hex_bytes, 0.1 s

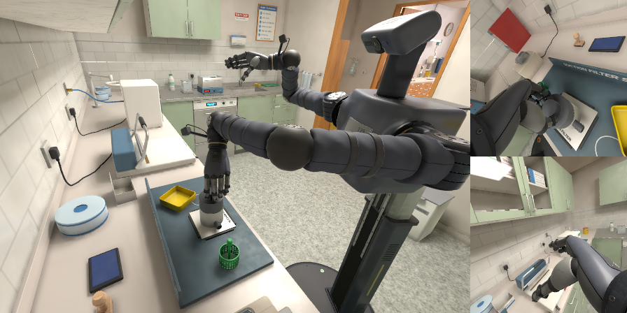R 5 86 928, -80 51 -33, -57 -42 71, 96, tips 15 -12 123, 21 106 124, 4 106 125, -13 107 122, -28 104 102. L -59 415 553, -1 100 0, -2 0 100, 31, tips 14 -24 124, 23 -71 126, 3 -70 126, -12 -63 122, -28 -65 110. Camera 550, 2 46 89, 100 -4 0

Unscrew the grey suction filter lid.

8008008008008008000008008008008008008008008008008008008008008008007FE8008047FE7FC791AB87FD8328078087DD8077FF7E88098007E68007FF7E5800
